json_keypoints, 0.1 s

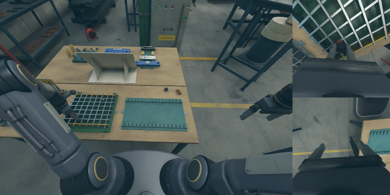R 294 -487 259, 0 0 -100, 0 100 0, 110. L 383 488 66, 0 0 -100, -62 -78 0, 31. Base. Camera 46 3 723, 60 2 -80, 3 -100 0
{"right": {"points": [294.0, -487.4, 379.2, 293.8, -552.4, 259.2, 293.8, -422.4, 259.3]}, "left": {"points": [383.1, 488.5, 185.9, 366.7, 468.5, 66.0, 398.4, 508.3, 65.8]}, "base": [0.0, 0.0, 0.000]}

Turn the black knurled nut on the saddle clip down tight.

{"right": {"points": [294.1, -487.8, 379.1, 293.9, -552.7, 259.1, 293.8, -422.7, 259.1]}, "left": {"points": [382.0, 487.9, 186.2, 373.0, 483.3, 66.2, 391.8, 492.2, 66.3]}, "base": [0.0, -0.1, 0.000]}
